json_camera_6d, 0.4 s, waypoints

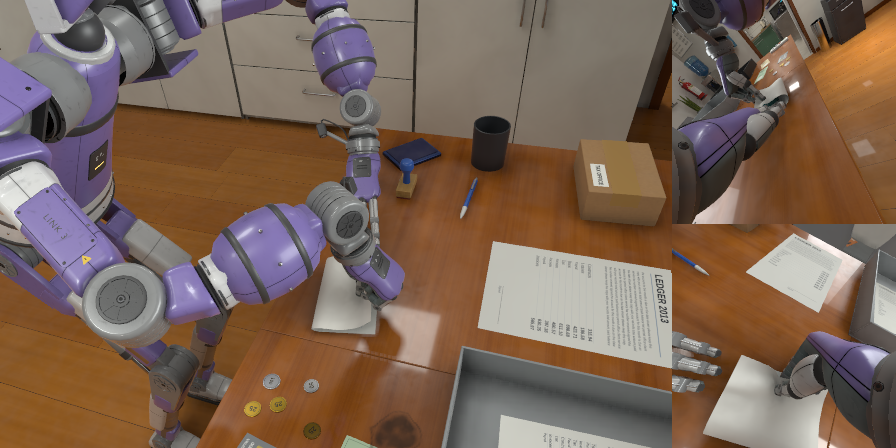R 50 114 921, -26 51 82, 91 41 4, 0, tips 15 40 125, 16 53 126, 6 43 69, -10 41 61. L 50 -2 1089, 12 79 60, 7 -60 79, 30, tips 55 -104 74, 27 -143 97, 5 -154 102, -18 -145 97. Camera 1465, -7 -75 -65
{"right": {"position": [0.050, 0.114, 0.921], "rotation": [0.315, -0.759, 0.569, 0.913, 0.407, 0.038], "gripper": 0.000, "thumb": [0.015, 0.040, 0.125], "index": [0.016, 0.053, 0.126], "middle": [0.006, 0.043, 0.069], "ring": [-0.010, 0.041, 0.061]}, "left": {"position": [0.050, -0.002, 1.089], "rotation": [-0.990, 0.058, 0.126, 0.065, -0.605, 0.794], "gripper": 0.030, "thumb": [0.055, -0.104, 0.074], "index": [0.027, -0.143, 0.097], "middle": [0.005, -0.154, 0.102], "ring": [-0.018, -0.145, 0.097]}}

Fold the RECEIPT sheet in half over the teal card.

{"right": {"position": [0.050, 0.114, 0.920], "rotation": [0.315, -0.760, 0.569, 0.913, 0.407, 0.037], "gripper": 0.000, "thumb": [0.015, 0.047, 0.124], "index": [0.017, 0.047, 0.124], "middle": [0.006, 0.043, 0.070], "ring": [-0.010, 0.041, 0.062]}, "left": {"position": [0.042, -0.002, 1.085], "rotation": [-0.993, 0.081, 0.085, 0.026, -0.554, 0.832], "gripper": 0.030, "thumb": [0.055, -0.104, 0.074], "index": [0.027, -0.143, 0.097], "middle": [0.005, -0.153, 0.103], "ring": [-0.018, -0.145, 0.097]}}
